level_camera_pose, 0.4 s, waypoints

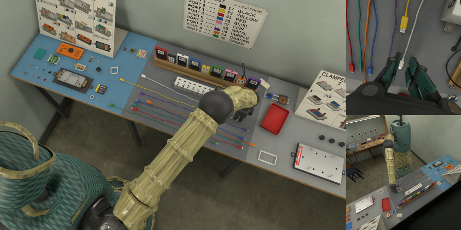R 381 1386 557, -1 100 0, 45 0 89, 22. Base. Camera 2242, 0 93 38, 100 0 0
R595846389499600500545500589022 B500500500

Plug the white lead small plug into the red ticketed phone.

R595856389500600500547500588022
